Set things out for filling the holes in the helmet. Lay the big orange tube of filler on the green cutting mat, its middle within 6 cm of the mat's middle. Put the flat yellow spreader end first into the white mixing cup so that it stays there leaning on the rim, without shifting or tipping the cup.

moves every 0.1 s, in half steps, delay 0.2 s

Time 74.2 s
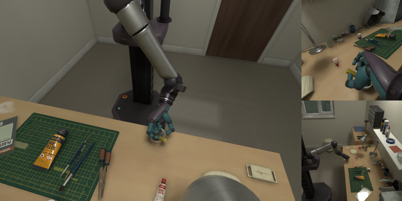C547 R510636328527567431408495460018t517523606i517570608m506543574r490540565l478539559e472535395

R485420552t499496500i499504500
R485410556
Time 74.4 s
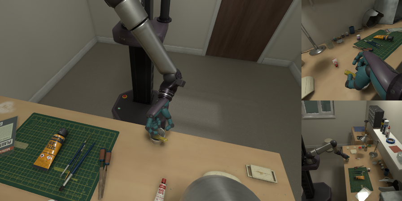C547 R509631330527567430408495460021t517522606i517572608m506544574r490540566l478539560e471532397

R486410554t499497500i499503500
R486418549i500502500
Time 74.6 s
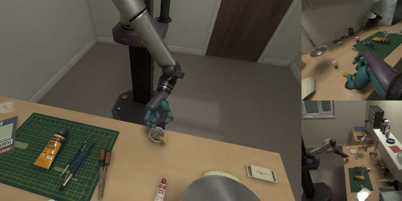C547 R508625335527567430408495460024t517520606i516574608m506544574r490540566l478539560e470526399

R488432540
R492446532t500499500i500501500
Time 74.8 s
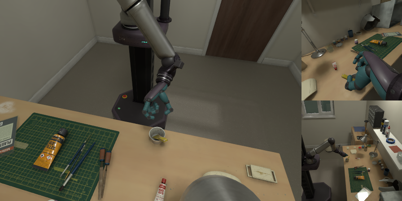C547 R507618339527567430408495460026t516518606i516576608m506544574r490540566l478539560e468519403

R494464522
hold
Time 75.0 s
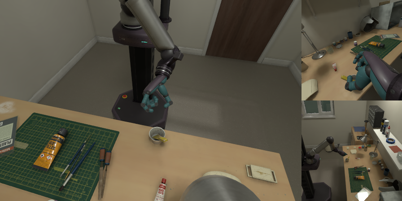C547 R506613341527567430408495460027t516518606i516576608m506544574r490540566l478539560e467513407

hold
R497496503
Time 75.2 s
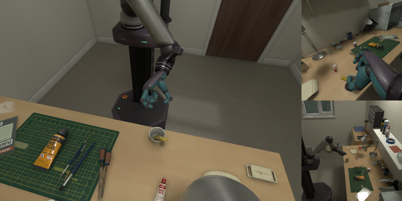C547 R506609343527567430408495460028t516517607i516577608m506544574r490540566l478539560e466510410

hold
hold
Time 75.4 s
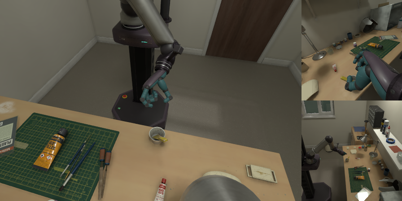C547 R506609344527567431408495460028t516517607i516577608m506544574r490540566l478539560e466509410

R499498503
hold
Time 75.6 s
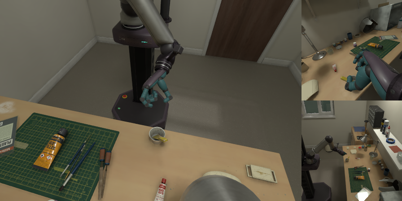C547 R506609344527567431408495460028t516517607i516577608m506544574r490540566l478539560e466509410

hold
hold
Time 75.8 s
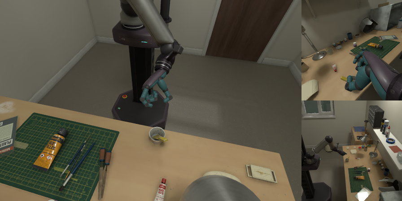C547 R506609344527567431408495460028t516517607i516577608m506544574r490540566l478539560e466509410

hold
hold
